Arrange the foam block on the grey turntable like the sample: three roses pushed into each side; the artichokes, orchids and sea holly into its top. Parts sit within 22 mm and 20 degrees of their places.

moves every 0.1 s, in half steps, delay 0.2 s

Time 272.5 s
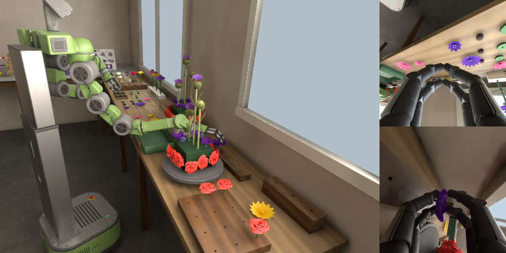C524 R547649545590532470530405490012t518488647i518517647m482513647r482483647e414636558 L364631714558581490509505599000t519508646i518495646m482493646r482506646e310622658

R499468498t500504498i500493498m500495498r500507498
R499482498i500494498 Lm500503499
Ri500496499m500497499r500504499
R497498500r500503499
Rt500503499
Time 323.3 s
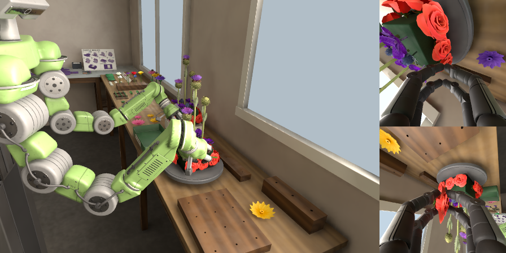C524 R508619449524573564403524509009t520488646i518513646m482515646r482490646e437626404 L498631539564570469481554582000t518508646i518495646m482493646r482506646e399617520

R428568564448452479500i501489496m501489496r501510496e456506559
R427572566447454482500i501489496m501489496r501510496
R433566561451460484500i501488495m501489496r501510496
R442562552458466486500i501488495m501489496r501510496
R455550543467472489500t498509496i501488495m501489496r501510496
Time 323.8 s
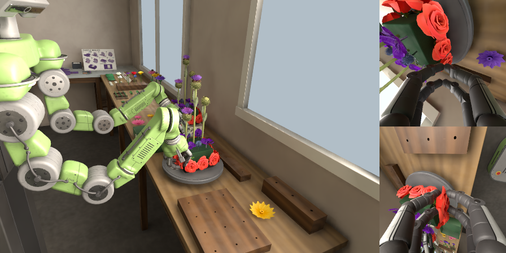C524 R491635464518592536415533458009t519488647i518513646m482515646r482490646e425629419 L498631539564570469481554582000t518508646i518495646m482493646r482506646e398617520

R465540530475480493500i501488495m502489496r502510496
R479522515486490495500i502488495m502489496r502510496
Rt499507497i502490496m502491497r502508497
Rt499506497i502492497m502493497r502505498e491474494
R499498498501500502500i502492497m502493497r502505498
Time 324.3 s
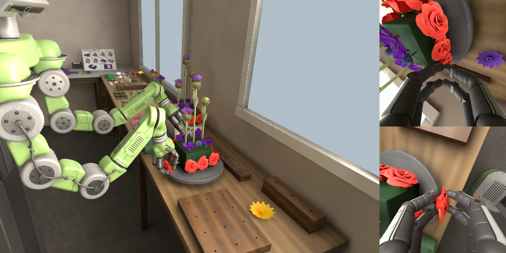C524 R482646473520596517428526436009t519488647i518513646m482515646r482490646e420632425 L498631539564570469481554582000t518508646i518495646m482493646r482506646e398617520

Ri502492497m502493498r502506498
Ri502493497m502493498r502506498
Ri502493497m502493498r502506498
Ri502492497m502493497r502506497
R499498496i502492497m502493497r502506498
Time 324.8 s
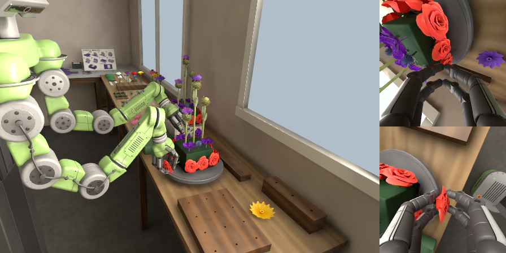C524 R482646473520597517428526436010t519488646i518514646m482515646r482489646e420631425 L498631539564570469481554582000t518508646i518495646m482493646r482506646e398617520

Ri502492497m502493497r502506498
Ri502492497m502493497r502505498
Ri502492497m502493498r502506498
Ri502492497m502493498r502506498
Ri502492497m502493498r502506498
R501496502497500502500i502492497m502493497r502505498
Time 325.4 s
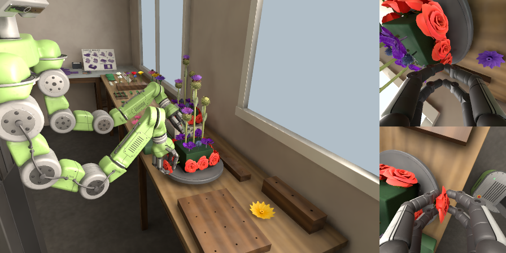C524 R482646472520597517427526436010t519488646i518514646m482515646r482489646e420631424 L498631539564570469481554582000t518508646i518495646m482493646r482506646e398617520

R507492507491500509500i502492497m502493497r502505498
R514492512490500510500i502492497m502493497r502505498
R519494516i502492497m502493498r502506498e521468519
R521496519i502492497m502493498r502505498e521480515
R521498519i502492497m502493498r502505498e517484513 Le501500502
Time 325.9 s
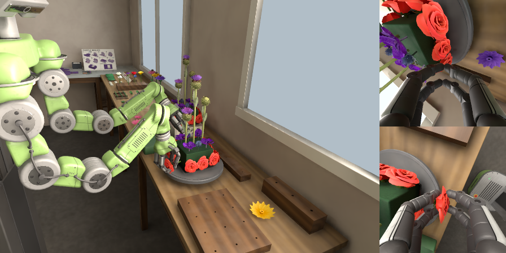C524 R485645474514598512426519435010t519488646i518514646m482515646r482489646e424624428 L498631539564570469481554582000t518508646i518495646m482493646r482506646e398616520

R516498515i502492497m502493498r502505498
R511496509t499507497i502490496m502491497r502505498
R506496505t499507497i502488496m502489496r502506498
Rt499508497i502487495m502488496r502508497
Ri502487495m502488496r502508497
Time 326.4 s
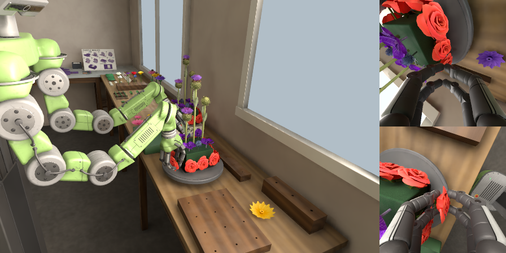C524 R489645478514598512426518435010t519488646i518514646m482516646r482490646e427621430 L498631539564570469481554582000t518508646i518495646m482493646r482506646e398617520

R500496500i502487495m502488496r502508497
Rt499509496i502487495m502489496r502508497 Lt500497499
Rt500504498i501493498m501494498r501504498
R499498498503500498500t500500499i500501500m500500501r500501500
R498498497511500495500t500499500m500501500r500499500 Lr500496498
R496496495519500489500t500498500i500502500m500502500r500498500
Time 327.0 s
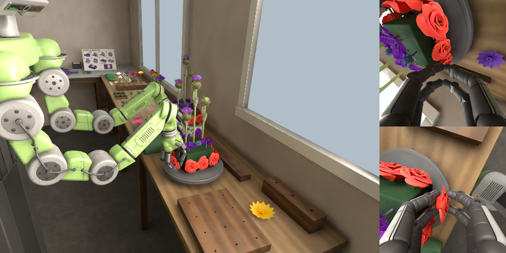C524 R490645479515598512426519435010t519488646i518514646m482515646r482490646e427622430 L498631539564570469481554582000t518508646i518495646m482493646r482506646e398617520

R495494494529500482500t500498500i500502500m500502499r500497500
R494490492540502473500t500497500i500502500m500502499r500497500
R493486487548504470500t500491500i500508500m500508499r500489500
R493482487553506467500t500486500i500515499m500514499r500484500
R497482490542506472500t500487500i500516499m500515499r500485500 Lt500498499
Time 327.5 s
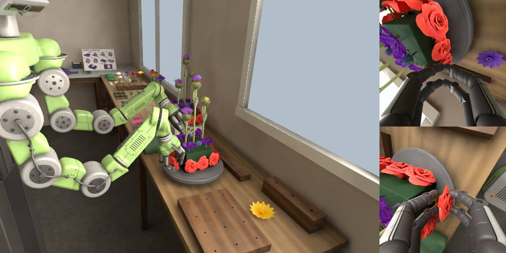C524 R489644479530588536431546444019t519484646i518520647m482521647r482487646e416635419 L498631539564570468481554582000t518508646i518495646m482493646r482506646e398617520

R498490494i500509500m500509500
R499496498505500496500i500500501m500501500
Rm500496501
Lr500497499
R500500500509502496500i500497500m500495501
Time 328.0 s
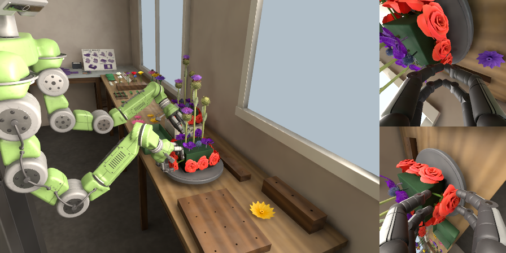C524 R489640477544572554439568459047t519470646i518533647m482534646r482471646e408640412 L498631539564570469481554582000t518508646i518495646m482493646r482506646e399616520

R504498502522504486500m500495500
R511498505527506483500m500494499
R514496509521504488500i500497499m500493499
R518496514510502493500i500496499
R520498518m500493499
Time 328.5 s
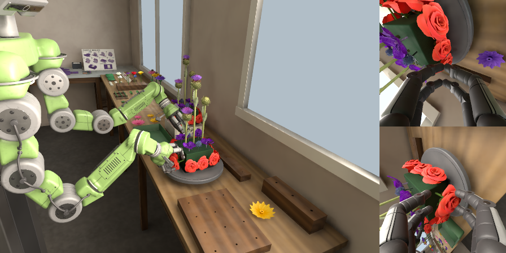C524 R491640478551559562444578472046t519470646i518532647m482533647r482470646e401643408 L498630539564570469481554582000t518508646i518495646m482493646r482506646e399616520

R517498517i500495499m500492499
R509498513
R506496508
Rm500493499
Ri500496500m500493500
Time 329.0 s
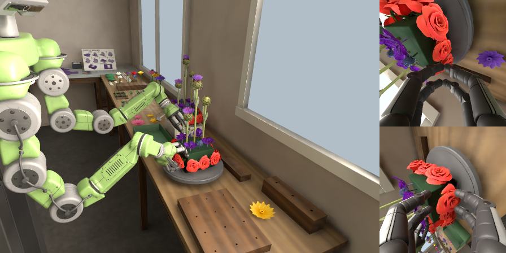C524 R494640481552559562445579472044t519470646i518531646m482531647r482470646e404643410 L498631539564570469481554582000t518508646i518495646m482493646r482506646e399617520

R500498503
hold
R500498503502500499500
Rm500494499
hold
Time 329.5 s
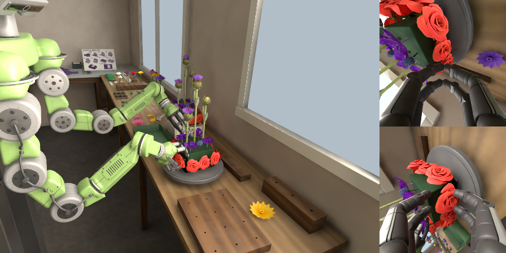C524 R495640482552558562445579473043t519470646i518529647m482529647r482470646e404643410 L498631539564570469481554582000t518508646i518495646m482493646r482506646e399616520

R498494497 L493498500498500501500
R485490483 L477498506488504501500
R483488466499498506500i500499500m500496499 L459500515477508502500
R502486444495494524500i500502500m500501499 L436500521468514501500
R526482424497490537500i500503500m500505500 L416498524468520493500
